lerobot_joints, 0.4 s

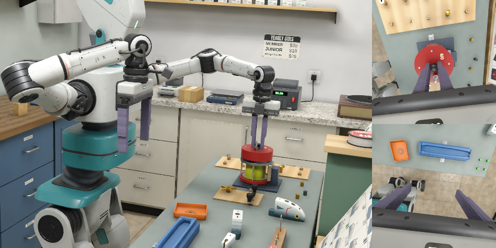R joints -23 109 54 118 120 -106 45, 320 -340 271, 0 0 -100, 0 -100 0, 128. L joints 110 36 -109 76 -73 87 -52, 550 248 149, 0 0 -100, 100 2 0, 21. Torso joints 370. Base. Camera 877 -1585 654, -31 92 -23, 94 33 5
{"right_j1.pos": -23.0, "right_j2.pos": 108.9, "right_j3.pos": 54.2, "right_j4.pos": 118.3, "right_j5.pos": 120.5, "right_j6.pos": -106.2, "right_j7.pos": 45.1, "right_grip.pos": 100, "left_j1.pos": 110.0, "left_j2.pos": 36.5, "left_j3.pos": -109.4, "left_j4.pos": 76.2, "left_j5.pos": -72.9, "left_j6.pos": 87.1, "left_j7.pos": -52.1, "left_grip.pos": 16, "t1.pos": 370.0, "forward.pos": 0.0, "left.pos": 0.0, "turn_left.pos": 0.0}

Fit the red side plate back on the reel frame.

{"right_j1.pos": -23.0, "right_j2.pos": 109.0, "right_j3.pos": 54.2, "right_j4.pos": 118.3, "right_j5.pos": 120.5, "right_j6.pos": -106.2, "right_j7.pos": 45.2, "right_grip.pos": 100, "left_j1.pos": 109.1, "left_j2.pos": 36.8, "left_j3.pos": -109.6, "left_j4.pos": 76.8, "left_j5.pos": -73.4, "left_j6.pos": 86.1, "left_j7.pos": -51.8, "left_grip.pos": 28, "t1.pos": 370.0, "forward.pos": 0.1, "left.pos": 0.0, "turn_left.pos": 0.0}
